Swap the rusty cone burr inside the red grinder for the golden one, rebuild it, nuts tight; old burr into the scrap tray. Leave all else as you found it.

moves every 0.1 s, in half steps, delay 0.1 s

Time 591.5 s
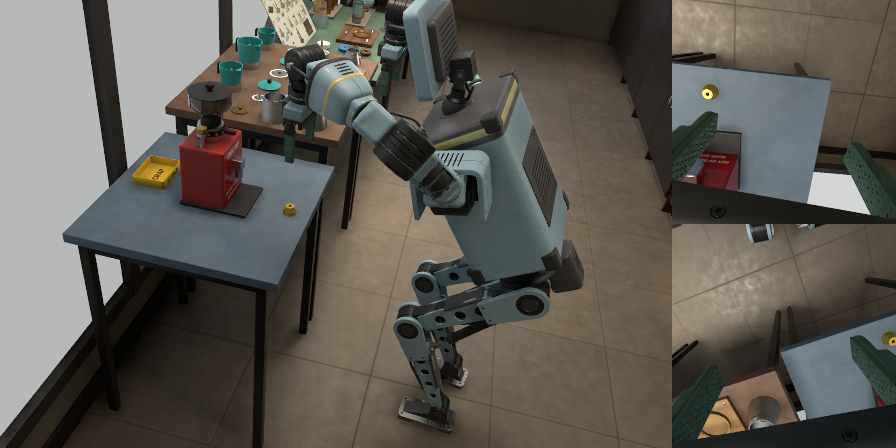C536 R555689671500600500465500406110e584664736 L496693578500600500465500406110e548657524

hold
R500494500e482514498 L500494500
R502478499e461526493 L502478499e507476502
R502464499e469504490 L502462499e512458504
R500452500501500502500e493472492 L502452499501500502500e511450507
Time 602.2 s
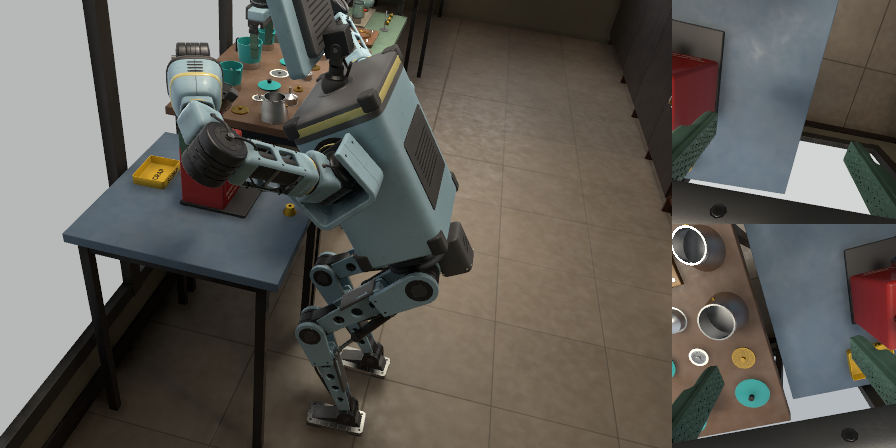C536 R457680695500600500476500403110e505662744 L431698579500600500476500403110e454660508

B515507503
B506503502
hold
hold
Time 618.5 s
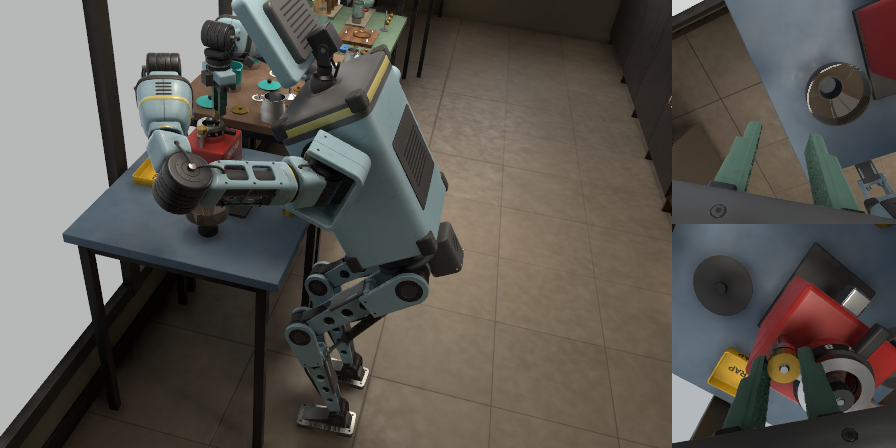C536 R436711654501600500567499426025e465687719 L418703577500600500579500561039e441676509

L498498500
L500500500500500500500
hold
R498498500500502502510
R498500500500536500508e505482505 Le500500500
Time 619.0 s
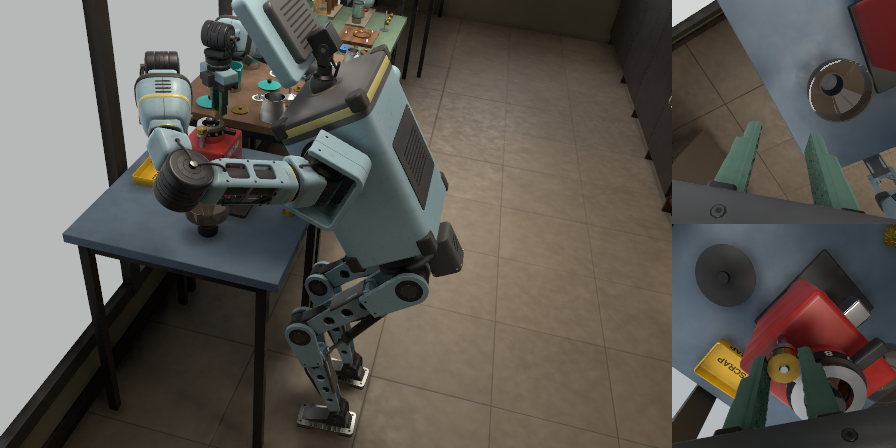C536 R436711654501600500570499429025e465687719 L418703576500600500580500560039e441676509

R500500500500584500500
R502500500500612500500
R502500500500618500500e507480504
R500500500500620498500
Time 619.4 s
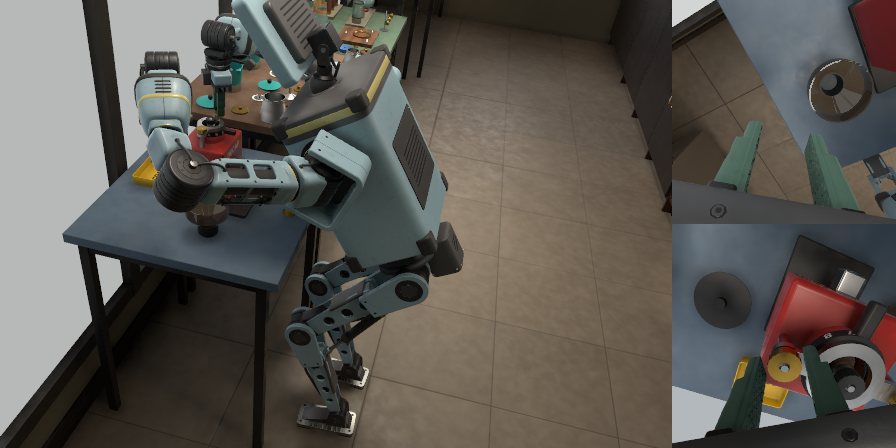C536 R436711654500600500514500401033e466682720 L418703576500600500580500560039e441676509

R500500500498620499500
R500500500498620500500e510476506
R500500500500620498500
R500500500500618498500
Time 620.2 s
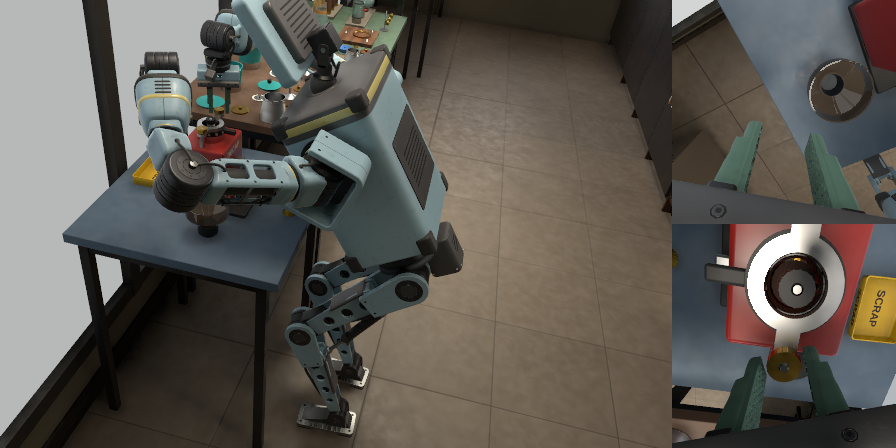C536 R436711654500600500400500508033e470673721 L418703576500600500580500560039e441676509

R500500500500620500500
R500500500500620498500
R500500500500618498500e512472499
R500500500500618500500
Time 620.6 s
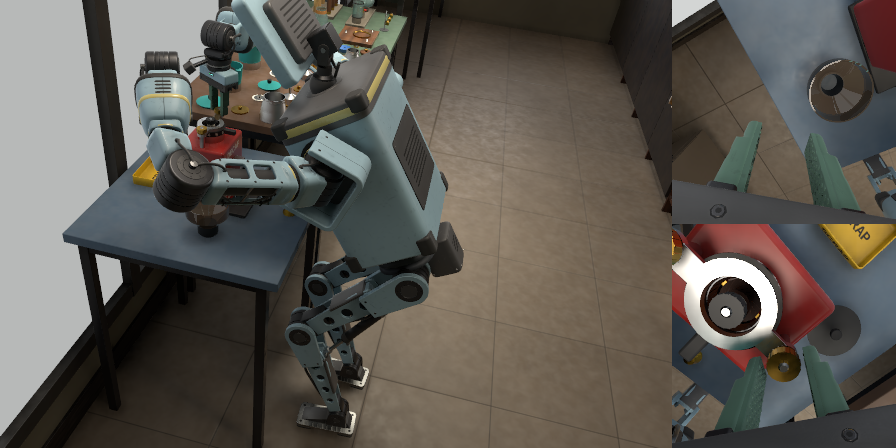C536 R436711654500600500444500583033e472667721 L418703576500600500580500560039e441676509

R500500500500620500500
R502500500500620500500
R500500500500620500500e513470495
R500500500500618500500
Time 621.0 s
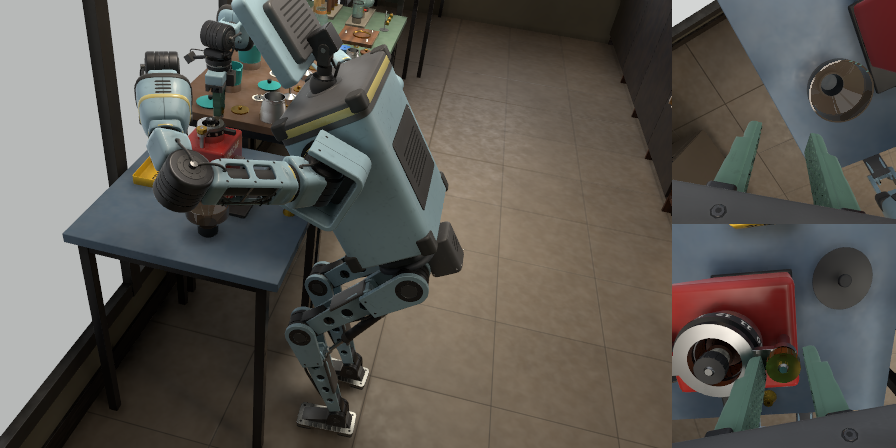C536 R436711654500600500531500595033e475661720 L418703576500600500580500560039e441676509

R500500500500618500500
R502500500500618498500e517468492
R500500500500616498467
R500500500500548500500e499504502
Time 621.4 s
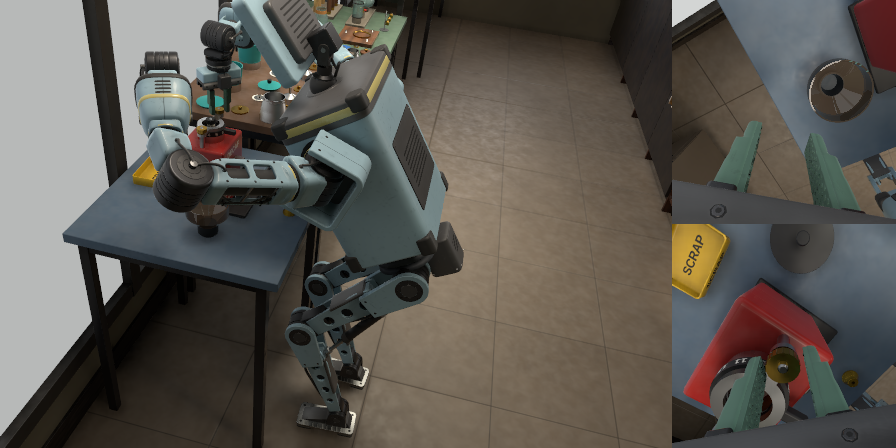C536 R436711654500600500593500536033e478655718 L418703576500600500580500560039e441676509

R500500500500452502500
R502500500500396500500
R502500500500380500500
R502498500500378500500
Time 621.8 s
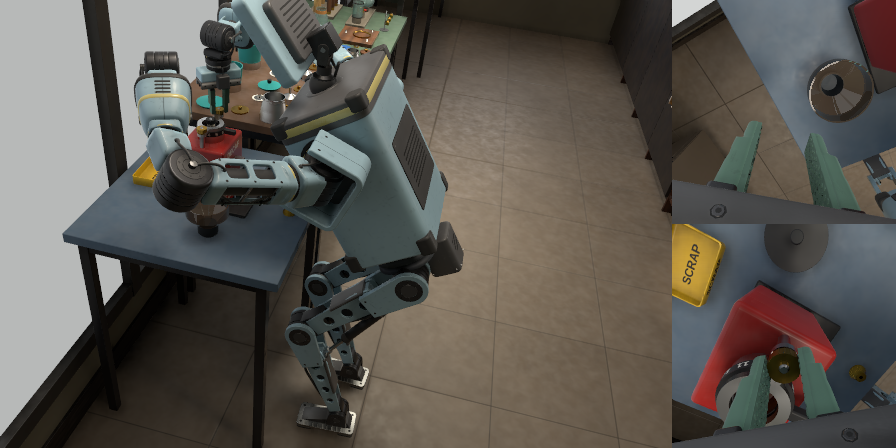C536 R436711654500600500575500566025e475661720 L418703577500600500580500560039e441676509

R502498500500378500500
R502498500498384500500e495516505
R502498500498390500500
R502498500500390502500
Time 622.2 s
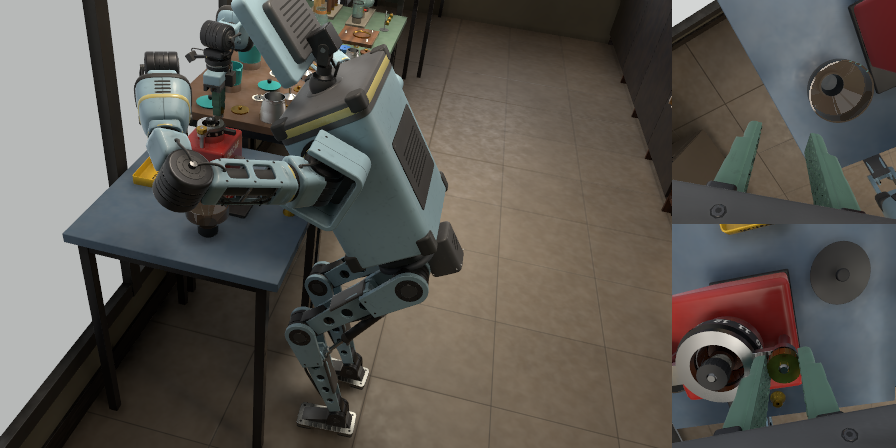C536 R436711654500600500497500600025e473666721 L418703576500600500580500560039e441676509

R500498502500386502500
R500498502500382500500e492520502
R500498502500380500500
R500498502500380500500
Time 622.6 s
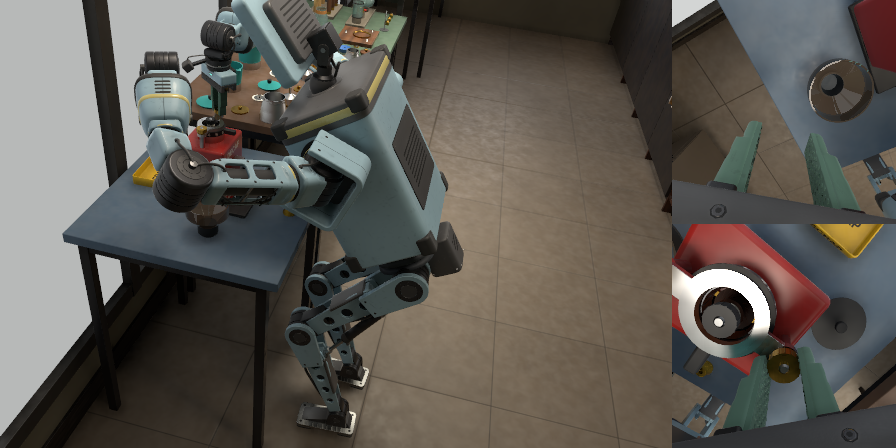C536 R436711654500600500422500563025e471671721 L418703576500600500580500560039e441676509

R500498502500382502500
R500498502500382502500
R500498500500380502500e494518499
R500498500500380502500
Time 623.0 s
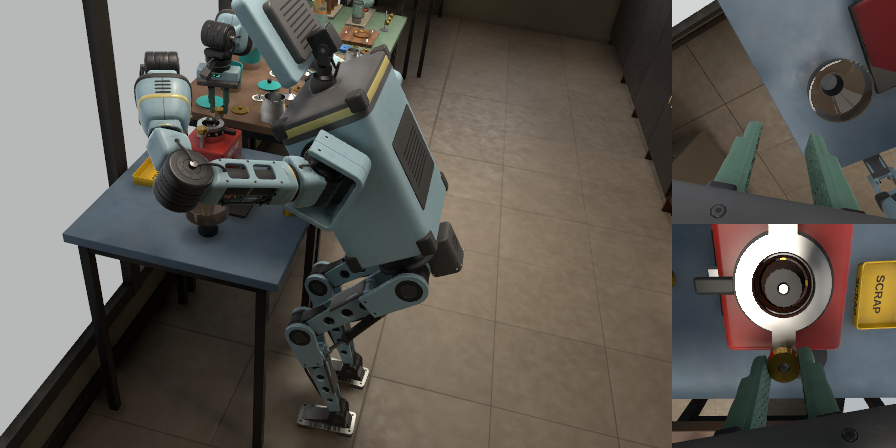C536 R436711654500600500402500479024e469677721 L418703576500600500580500560039e441676509

R500498500500380502500
R500498500500380502500
R500498500500380502500
R500498500501382504500e495512497
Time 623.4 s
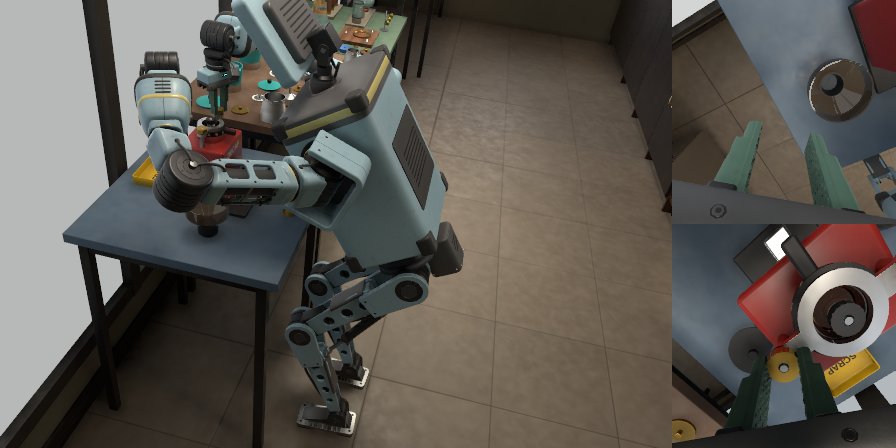C536 R436711654501600500456500410024e467682720 L418703576500600500580500560039e441676509

R500498502501382504500
R500498502500380502500
R500498502500380502500
R500498502500404502500
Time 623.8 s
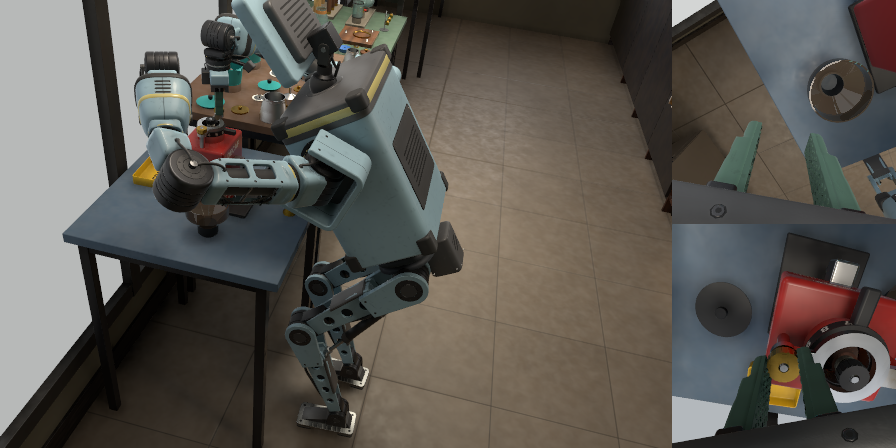C536 R436711654500600500543500410024e465686719 L418703576500600500580500560039e441676509

R500498502500450502500
hold
hold
R500498502502550500510e508472506 Le500502500
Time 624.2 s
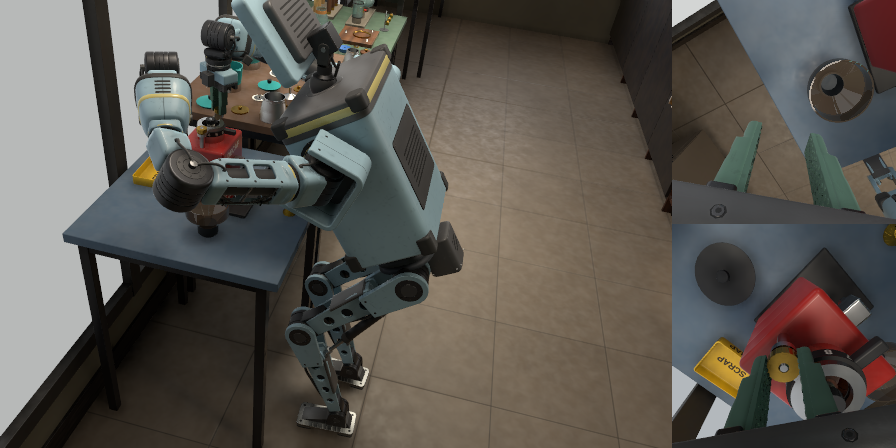C536 R436711654500600500570500429024e465687719 L418703576500600500580500560039e441676509

R500498502500600500509
R500498500500620500500
R500500500500620498500e507478502
R500500500498618499500
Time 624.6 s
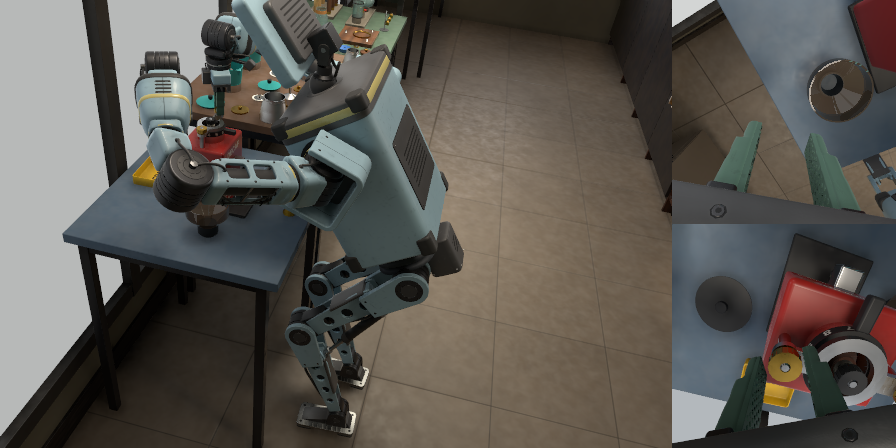C536 R436711654500600500507500400033e467681720 L418703577500600500580500560039e441676509

R500500500498620500500
R502502500500620498500e509478504
R502500500500620498500
R500500500500620500500 L500500500
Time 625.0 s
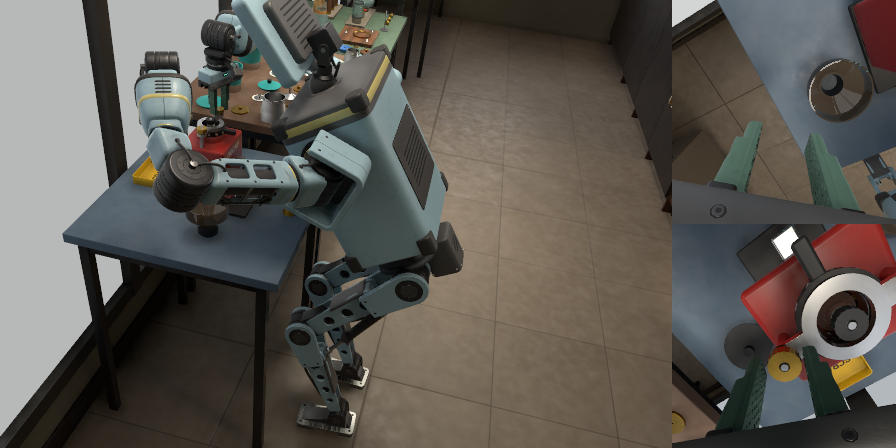C536 R436711654500600500427500432033e469676721 L418703576500600500580500560039e441676509

R500500500500618500500
R500500500500618498500e511474503
R500500500498620500500
R500500500500620500500
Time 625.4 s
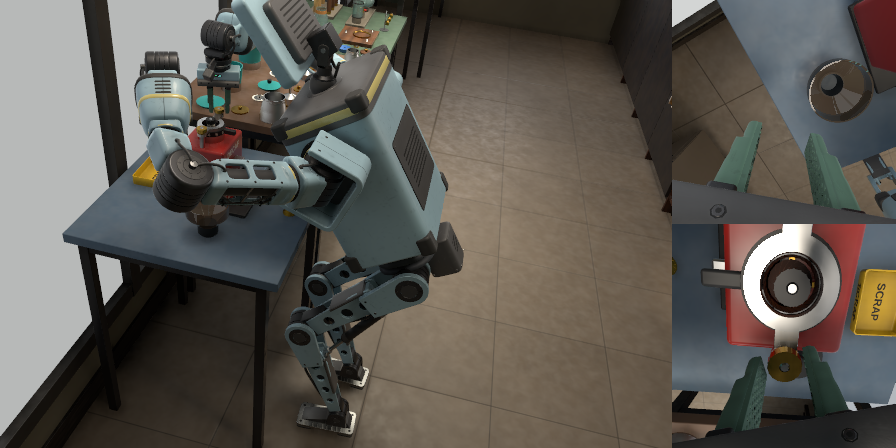C536 R436711654500600500401500515033e471671721 L418703577500600500580500560039e441676509

R500500500500618498500e512472499
R500500500500618500500
R500500500500620500500
R500500500500620500500
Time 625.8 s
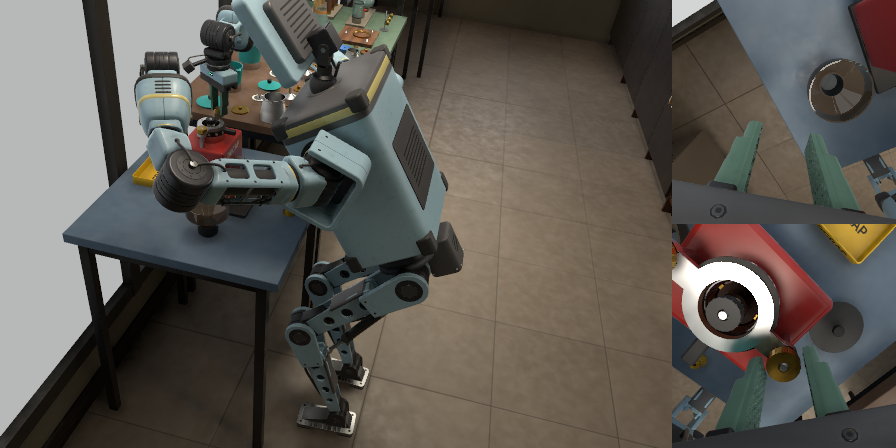C536 R436711654500600500450500586033e473665721 L418703576500600500580500560039e441676509

R500500500500620500500
R500500500500618500500e515468494
R500500500500618498500
R500500500500620498500
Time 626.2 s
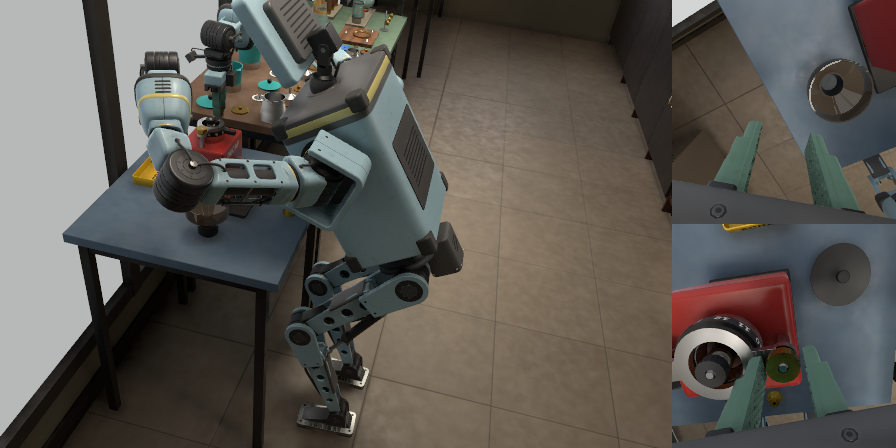C536 R436711654500600500536500593033e476659720 L418703577500600500580500560039e441676509

R500500500500620500500e517468492
R502500500500618500500
R502500500500602500467
R500500500500520500500
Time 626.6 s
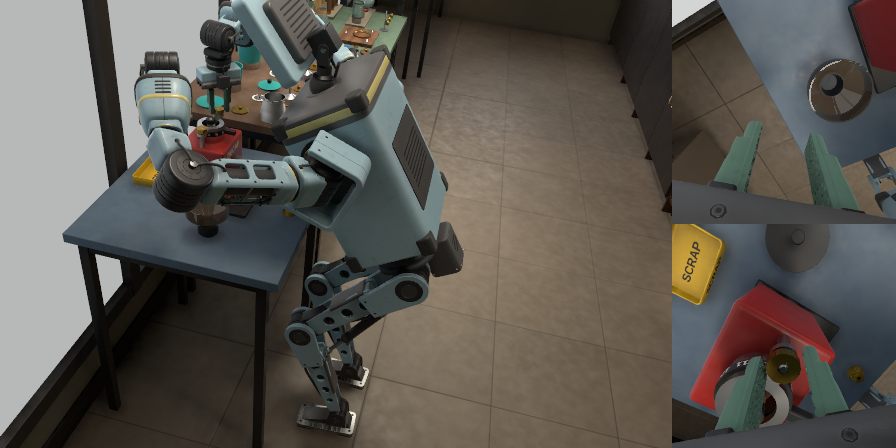C536 R436711654500600500595500531033e479653718 L418703576500600500580500560039e441676509

R500498500500430500500
R502498500500388500500
R502498500500380500500
R500498500500378500500
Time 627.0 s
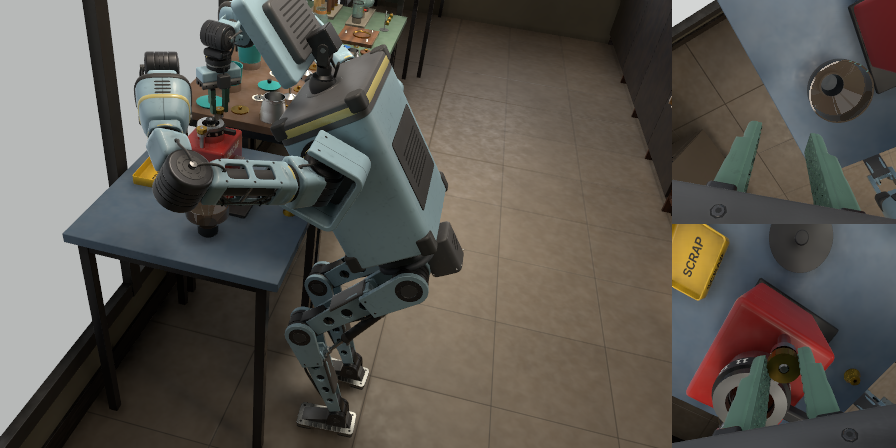C536 R436711654500600500570500571025e476659719 L418703577500600500580500560039e441676509

R500498500500380500500
R500498500500380502500
R500498500500380502500e489526505
R500498500500382500500
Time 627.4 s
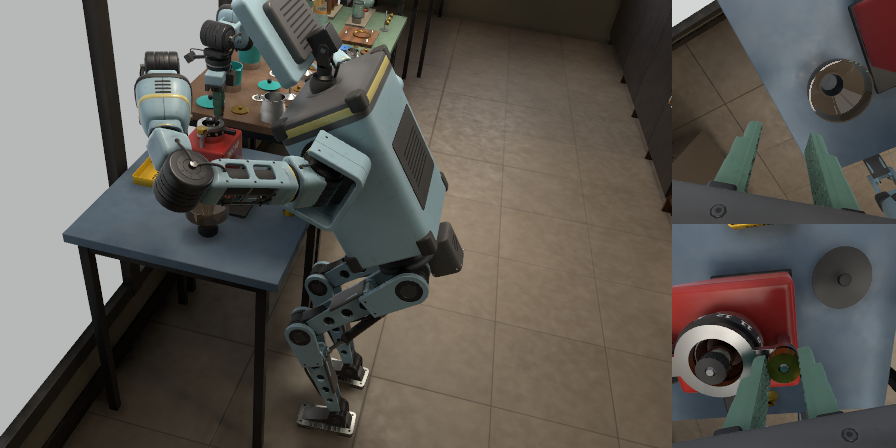C536 R436711654500600500487500599025e473666721 L418703577500600500580500560039e441676509

R500498500500382500500
R500498500500382502500e492520502
R500498500500380502500
R500498500500380502500
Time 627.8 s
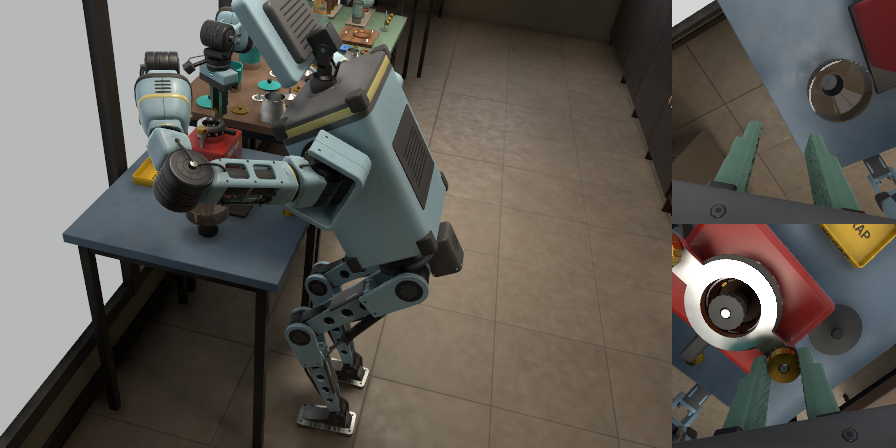C536 R436711654500600500415500552025e471671721 L418703577500600500580500560039e441676509

R500498500500380502500
R500498500500382502500e494518501
R500496500500380502500
R500496500500380502500
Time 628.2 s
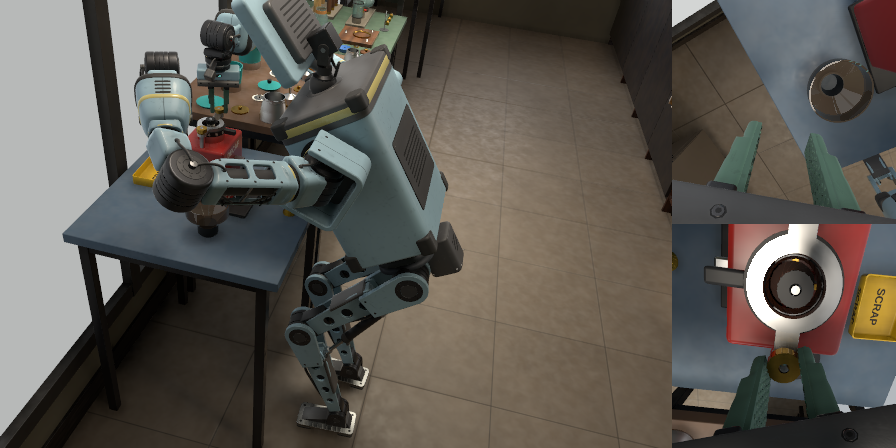C536 R436711654500600500406500466025e469676721 L418703577500600500580500560039e441676509

R500496500500380502500
R500496500500380502500
R500496502500382500500e496514499
R500496502500382500500
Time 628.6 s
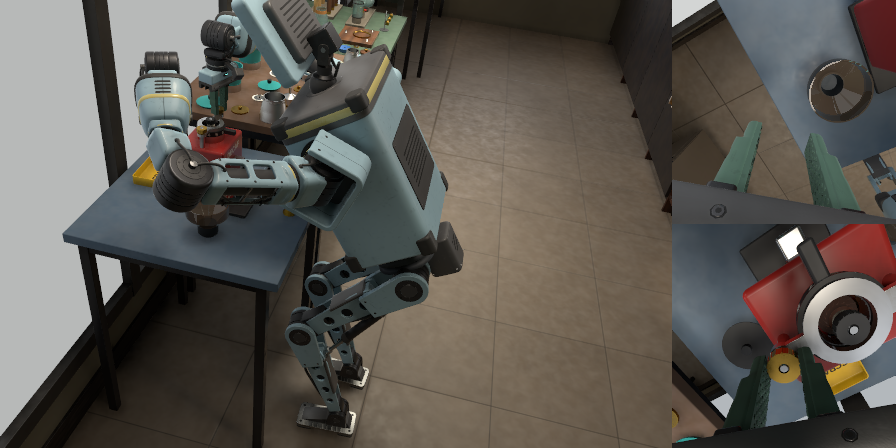C536 R436711654500600500469500405025e467681720 L418703577500600500580500560039e441676509

R500496502500382502500
R500496500500380502500
R500496500500388502500
R500496502500432500500
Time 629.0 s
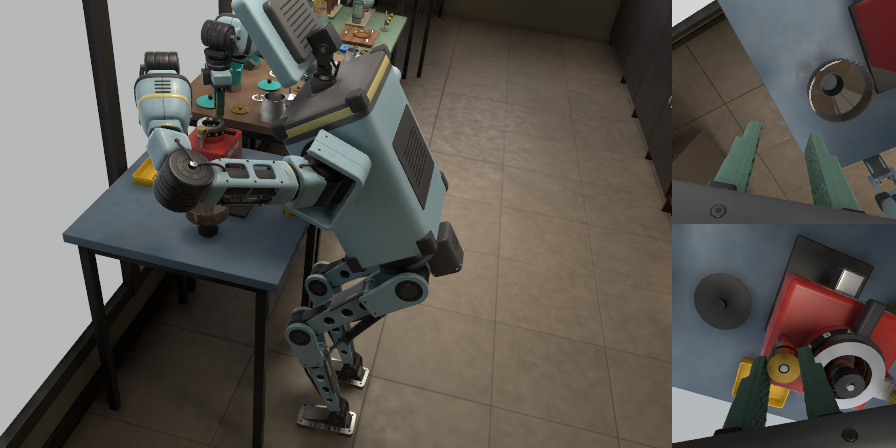C536 R436711654500600500554500416025e465686719 L418703577500600500580500560039e441676509

R500496502500476500500
hold
hold
R500496502500550500510e510470506
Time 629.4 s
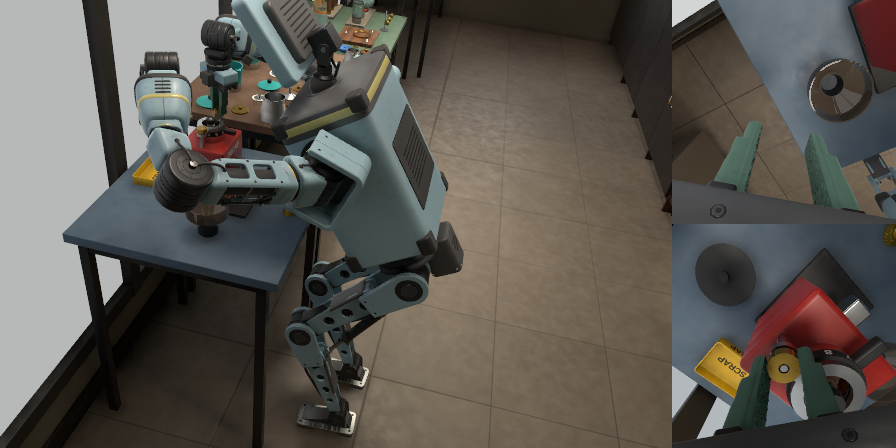C536 R436711654500600500570500429025e465686719 L418703576500600500580500560039e441676509

R500496502500600500508
R500498500500618498500
R500502498500618498500e507480502
R500502500500620498500
